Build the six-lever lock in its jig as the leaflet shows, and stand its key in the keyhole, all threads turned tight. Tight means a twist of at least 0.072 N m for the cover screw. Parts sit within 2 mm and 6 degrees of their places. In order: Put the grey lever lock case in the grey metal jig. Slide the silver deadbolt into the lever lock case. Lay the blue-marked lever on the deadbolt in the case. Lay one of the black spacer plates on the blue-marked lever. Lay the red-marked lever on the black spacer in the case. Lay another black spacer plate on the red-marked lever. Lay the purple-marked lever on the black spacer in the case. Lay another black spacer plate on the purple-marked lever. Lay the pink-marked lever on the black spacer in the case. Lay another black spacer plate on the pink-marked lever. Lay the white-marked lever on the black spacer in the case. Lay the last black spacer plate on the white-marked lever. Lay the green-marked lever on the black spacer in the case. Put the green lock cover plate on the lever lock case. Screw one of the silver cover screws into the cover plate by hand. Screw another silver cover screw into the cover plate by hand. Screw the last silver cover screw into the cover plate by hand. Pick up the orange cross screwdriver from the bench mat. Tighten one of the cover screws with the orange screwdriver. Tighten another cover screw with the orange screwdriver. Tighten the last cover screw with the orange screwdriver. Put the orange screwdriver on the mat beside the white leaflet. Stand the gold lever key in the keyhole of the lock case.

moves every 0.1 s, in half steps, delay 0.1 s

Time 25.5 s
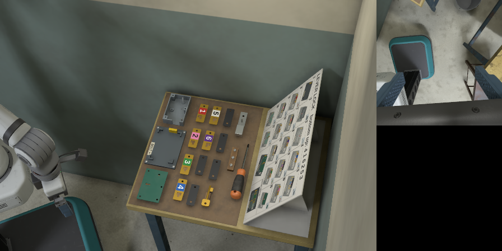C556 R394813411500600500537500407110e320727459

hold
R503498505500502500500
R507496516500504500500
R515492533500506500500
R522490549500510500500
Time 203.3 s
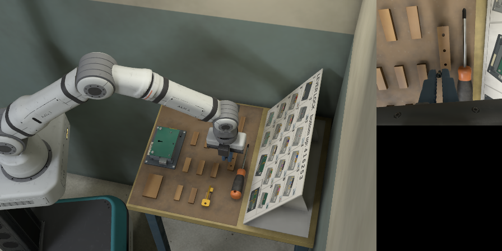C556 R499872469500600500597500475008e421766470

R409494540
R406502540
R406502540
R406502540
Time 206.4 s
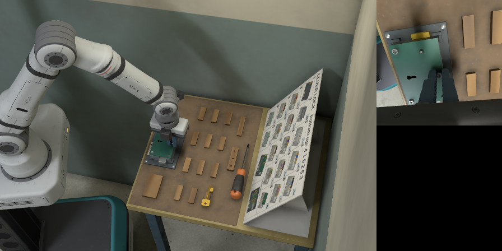C556 R457876486500600500592500461008e399746478

R500502500500610500500
R500502500500612500500
R500502500499612502500
R501502498499612502500
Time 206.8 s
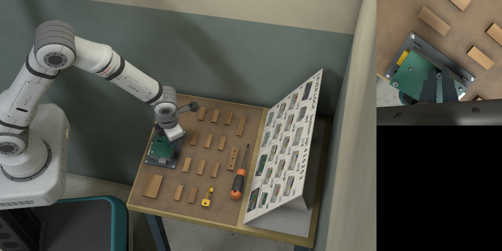C556 R457876486500600500536500407008e399745478

R500502497498610499500
R500502497498610499500
R500502497500612500500
R500502497500612500500
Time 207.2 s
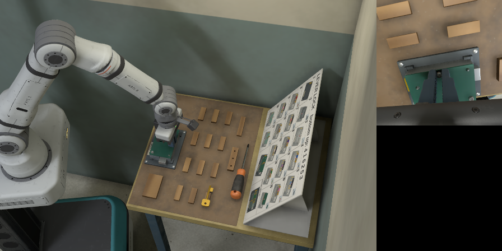C556 R457876486500600500456500410008e399745478

R500502497499612502500
R498502496499610502500
R498502496497610500500
R498502496497612500500
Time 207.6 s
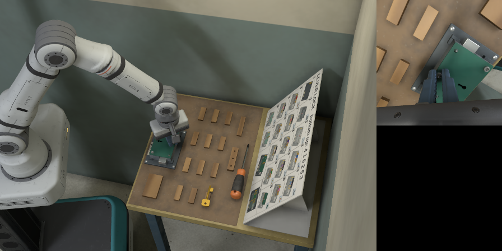C556 R458876486500600501404500471008e399746478

R498502496499612502500
R497502495500612500500
R497502495499612502500
R495502496499610502500
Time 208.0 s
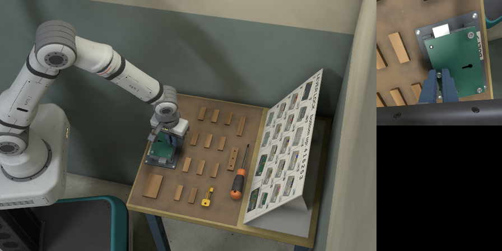C556 R458876486500600501414500551008e399746478

R495502496499602502500
R495502496499566502500
hold
R495502496499504502500
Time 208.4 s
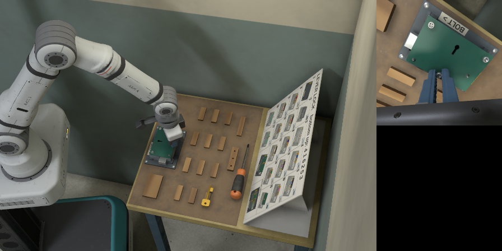C556 R458876486501600501466500594008e399746478

hold
R495502496499500502510
R495502496499500502506
hold
hold
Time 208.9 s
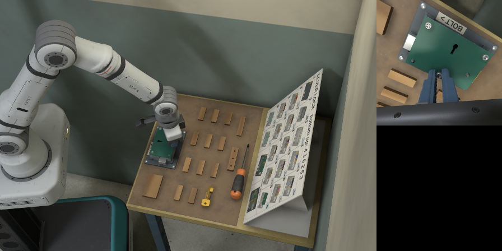C556 R458876486500600501468500595009e399746478

R500500500500492500500
R500500500500454500500
R500500500500412500500
R502500501500392500500
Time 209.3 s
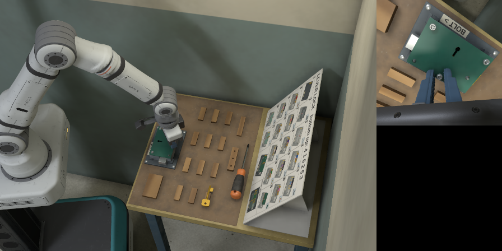C556 R457876486500600500454500589014e399746478

R502498501500390500500
R502498501500388500500
R500498500500388500500
R500498500502388501500
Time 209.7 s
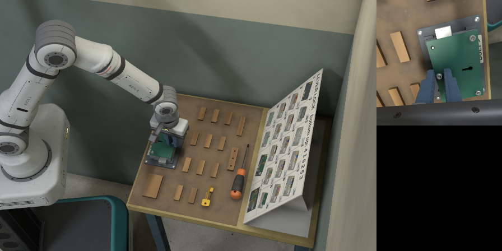C556 R458876486500600500404500527014e399746478

R500498500502388501500
R500500500500390500500
R500500500500390500500
R500500500500388500500
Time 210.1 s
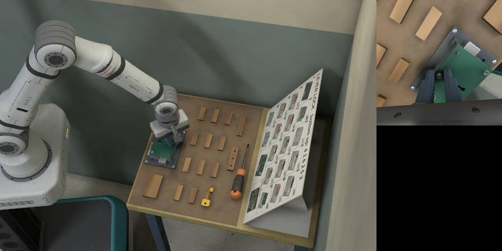C556 R458876486500600500415500447014e399746478

R500500500500388500500
R500500500502388501500
R500498500502388501500
R500500500500390500500
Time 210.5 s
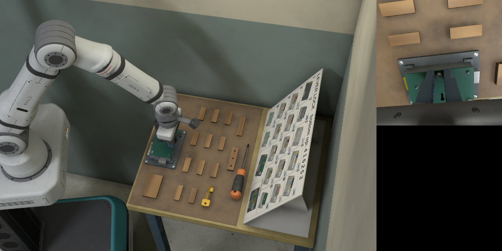C556 R458876486500600500483500401014e399746478

R500500500500390500500
R500500500500388500500
R500500500500388500500
R498498499500388500500
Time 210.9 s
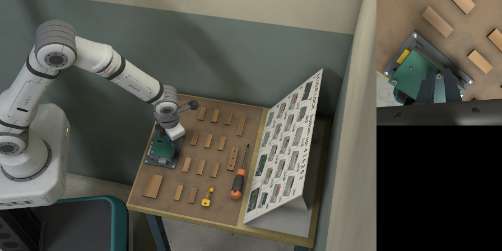C556 R458876486500600500561500421014e399746478

R500498500502388501500
R500500500502390501500
R500500500500390500500
R500500500501388498500
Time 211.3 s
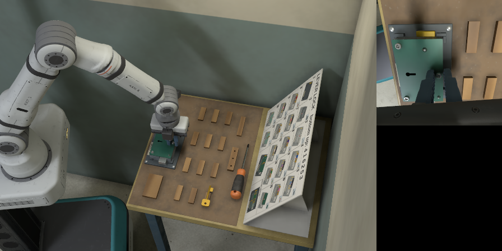C556 R458876486500600500600500492014e399746478

R500500500501388498500
R498500499500388500500
R500500500500388500500
R500498500500388500500
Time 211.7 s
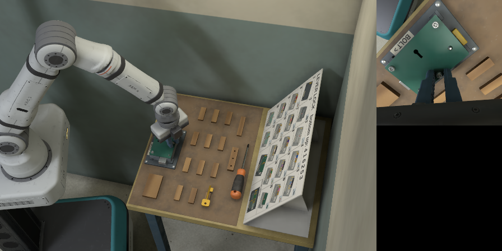C556 R458876486500600500572500569014e399746478

R500500500500396500500
R500500500500436500500
R500500500500478500500
hold
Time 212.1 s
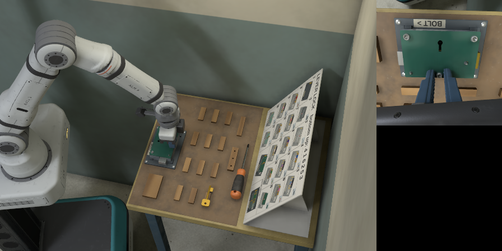C556 R458876486500600500511500599014e399746479

R500498500500500500493
hold
hold
hold
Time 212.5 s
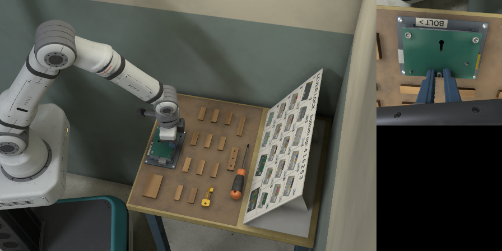C556 R458876486500600500510500600009e399746479

hold
hold
R498500499500508500497
R498500499500546500500
R498500499500588500500
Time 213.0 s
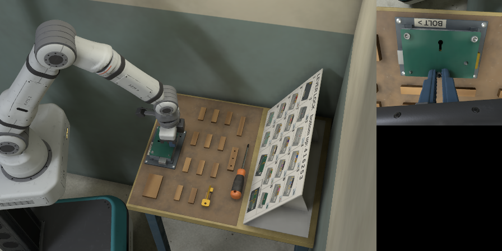C556 R458876486500600500516500599008e399746479

R498500499500608500500
R500500500500612500500
R500500500500612500500
R500500500500610500500
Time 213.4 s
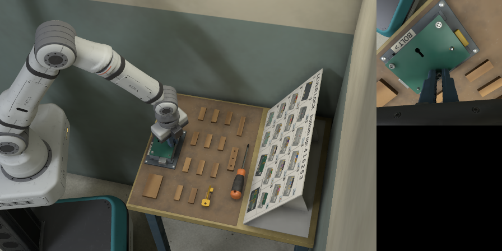C556 R458876486500600500582500557008e399746478

R500500500500610500500
R500500500499612502500
R500500500499612502500
R502500501500612500500
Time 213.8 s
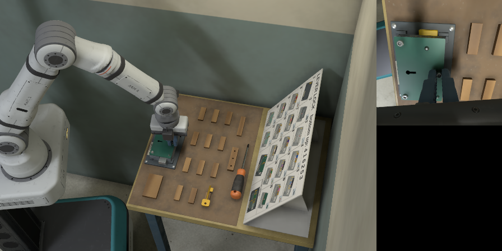C556 R458876486500600500598500478008e399746478

R502500501498612499500
R502500501498612499500
R502500501500610500500
R503500500500610500500
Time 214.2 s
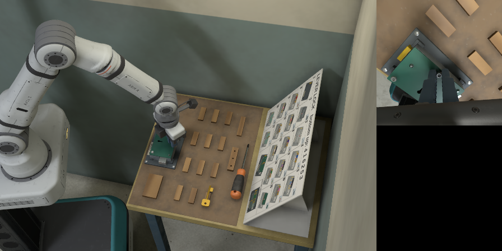C556 R457876486500600500549500413008e399746479

R503500500500612500500
R501500498498612499500
R501500498498612499500
R501500498500612500500
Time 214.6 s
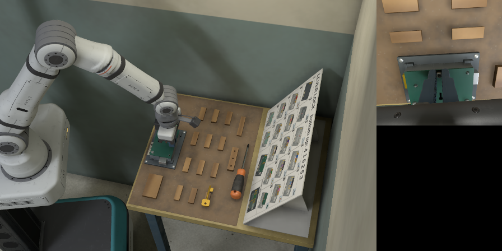C556 R458876486500600500468500405008e399746478

R501500498500612500500
R501500498498612499500
R500500497498610499500
R500500497498610499500
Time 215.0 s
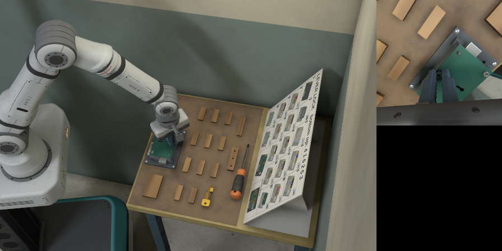C556 R458876486500600500408500460008e399746478

R500500497500612500500
R500500497500612500500
R500500497497612500500
R498500499497612500500
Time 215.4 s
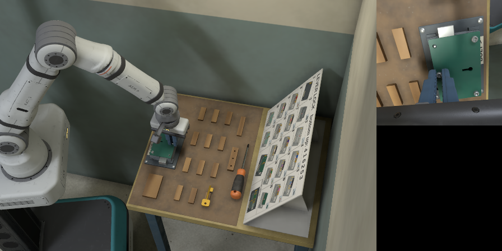C556 R458876486500600501409500542008e399746478

R498500499500612500500
R498500499500604500500
R498500499499564502500
R498500499499522502500
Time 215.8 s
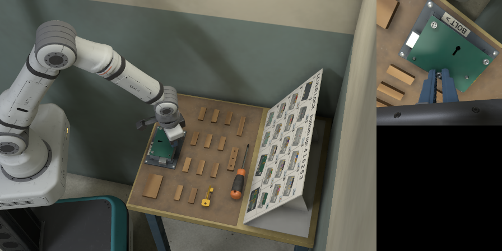C556 R458876486500600500464500593008e399746478

hold
hold
R498500499500500500506
hold
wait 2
